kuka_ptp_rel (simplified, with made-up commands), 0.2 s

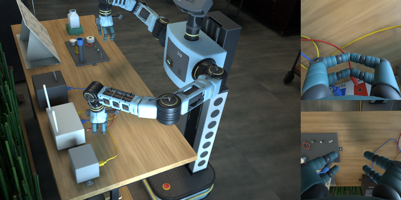R joints 106 90 -76 122 107 -114 -54, 336 -370 1040, 0 0 -100, 0 100 0, 54, tips 19 -35 118, 19 35 118, -19 35 118, -19 -36 118. L joints 88 24 -92 74 94 -91 -66, 526 109 868, -11 0 -99, 43 90 -5, 0, tips 19 3 108, 19 -6 110, -19 -7 107, -19 5 107. Torso joints 626. Base. Camera 815 1055 1863, -37 -68 -64, -90 43 7

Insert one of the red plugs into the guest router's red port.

R: GRIP(54.1)
L: PTP_REL {A1 -0.10, A2 -0.70, A3 0.13, A4 -1.40, A5 -0.31, A6 0.19, A7 -0.74}
